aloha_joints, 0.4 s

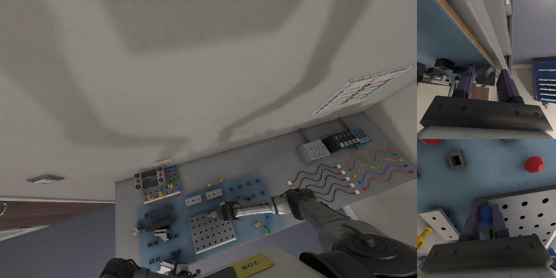R joints 11 27 -88 89 14 -63 -7, 161 -108 52, 1 0 -100, -100 2 -1, 23. L joints 12 22 -131 79 0 -89 -173, -17 253 31, 31 49 -81, -85 53 0, 44. Torso joints 741. Base. Camera 218 -19 1009, 41 -13 -90, -30 -95 0
[0.214, 0.378, -2.293, 1.372, -0.004, -1.561, -3.011, 0.46, 0.200, 0.479, -1.528, 1.556, 0.241, -1.098, -0.129, 0.24, 0.741, 0.000, 0.000, 0.000]

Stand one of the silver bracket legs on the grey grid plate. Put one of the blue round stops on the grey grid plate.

[0.215, 0.380, -2.293, 1.375, -0.004, -1.561, -3.011, 0.04, 0.198, 0.471, -1.527, 1.535, 0.240, -1.083, -0.132, 0.36, 0.741, 0.000, 0.000, 0.000]
